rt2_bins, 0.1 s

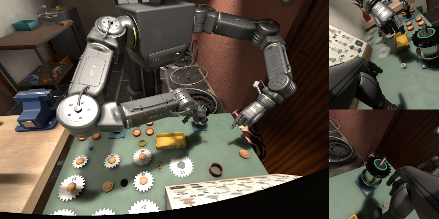R 330 -17 925, -18 3 -98, 16 99 1, 33, tips 13 8 92, 13 71 92, 6 37 62, -8 34 55, -18 33 49. L 468 131 929, -15 2 -99, 8 100 1, 60, tips 13 11 103, 13 -87 104, 5 -36 62, -9 -34 55, -18 -33 50. Base. Camera 637 -395 1404, -60 44 -66, 59 80 0

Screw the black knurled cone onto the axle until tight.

0 128 127 128 128 128 128 150 128 128 128 128 128 128 128 128 128 128 128 128 128 127 129 128 128 128 128 128 128 64 128 128 128 128 128 128 128 128 128 128 128 128 128 128 128 128 128 128
